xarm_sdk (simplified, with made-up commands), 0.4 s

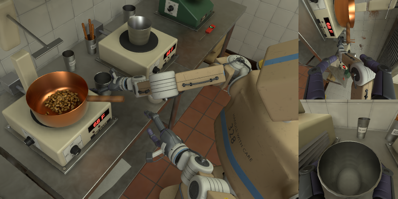R 547 -542 54, 77 -50 -39, -56 -83 -3, 95, tips 0 -56 146, 0 56 147. L 391 -114 287, 34 -90 -27, 13 -24 96, 60, tips 0 38 146, 0 -38 147. Camera 526 345 961, -17 -63 -76, -98 19 7
right.set_servo_cartesian([547.3, -542.1, 53.8, -175.2, -67.2, -38.4])
right.set_gripper_position(643)
right.move_thumb(0.0, -56.2, 145.6)
right.move_index(0.0, 55.8, 146.6)
left.set_servo_cartesian([391.2, -114.0, 287.4, 105.9, 1.7, 21.2])
left.set_gripper_position(403)
left.move_thumb(0.0, 38.3, 145.7)
left.move_index(0.0, -38.1, 146.6)

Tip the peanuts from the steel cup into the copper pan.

right.set_servo_cartesian([547.3, -541.8, 54.0, -175.2, -67.2, -38.4])
right.set_gripper_position(705)
right.move_thumb(0.0, -60.8, 145.9)
right.move_index(0.0, 59.8, 146.6)
left.set_servo_cartesian([391.4, -113.8, 287.4, 105.8, 1.7, 21.2])
left.set_gripper_position(406)
left.move_thumb(0.0, 38.2, 145.5)
left.move_index(0.0, -38.0, 146.7)
